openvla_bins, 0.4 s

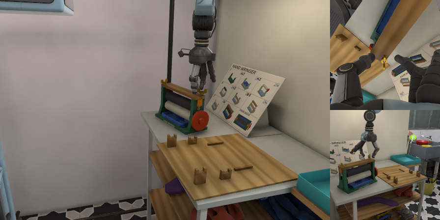R 148 -103 1109, -2 94 35, 47 -30 83, 53, tips 0 -39 176, 30 125 157, 0 37 178, -30 122 160. Camera 471, 3 -94 -33

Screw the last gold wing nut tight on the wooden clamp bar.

134 121 144 128 131 129 91 128 128 128 128 128 128 128 128 128 128 129 128
